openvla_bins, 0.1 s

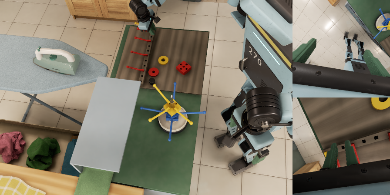R 38 -365 1607, 37 37 85, -31 91 -27, 18. L 278 124 828, 10 49 87, -37 -79 49, 110. Base. Camera 1323, -10 -49 -87

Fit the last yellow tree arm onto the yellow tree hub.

119 115 141 126 125 125 42 128 128 128 128 128 128 255 128 128 128
